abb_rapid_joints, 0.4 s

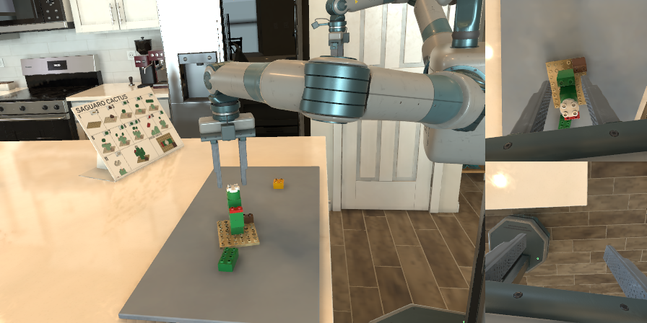R joints -12 127 23 116 -54 81 -145, 447 -403 277, 0 0 -100, 0 -100 0, 128. L joints 116 59 -113 101 -76 85 -23, 586 392 142, 2 -3 -100, -89 -46 0, 49. Torso joints 712. Base. Camera 199 1246 537, 36 -87 -35, -93 -36 -7
T_ROB_R: MoveAbsJ [-11.8,126.7,23.4,116.5,-54.1,81.4,-144.8], vmax, fine, tool0;
T_ROB_R: g_MoveTo 128.0;
T_ROB_L: MoveAbsJ [116.0,58.7,-112.7,101.3,-76.5,85.4,-23.0], vmax, fine, tool0;
T_ROB_L: g_MoveTo 49.5;
Set_torso [712.2];
Set_base [0.0,0.0,0.0];

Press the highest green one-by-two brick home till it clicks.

T_ROB_L: MoveAbsJ [113.6,59.0,-113.1,102.0,-78.2,83.2,-22.6], vmax, fine, tool0;
